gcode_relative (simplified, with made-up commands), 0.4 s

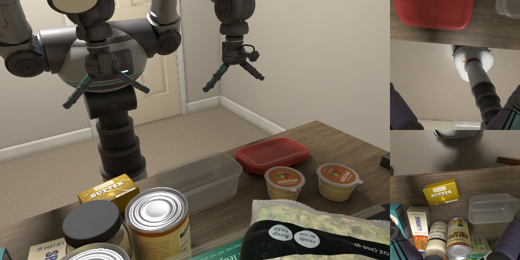R 322 -55 185, 1 0 -100, 0 100 0, 83, tips 0 -73 79, 8 72 80, -8 72 80. L 338 217 162, 0 0 -100, 0 -100 0, 83, tips 0 72 79, 8 -73 80, -8 -73 80. Camera 845 -140 378, -80 40 -46, 47 88 -5

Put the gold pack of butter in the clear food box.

T1 G91 G1 X25.1 Y-27.0 Z-57.1 A0.5 B-12.8 C5.0 S83.2
T1 M100 (thumb) 0.0 2.7 3.0
T1 M100 (index) 0.0 -3.5 3.4
T1 M100 (middle) 0.0 -3.5 3.4
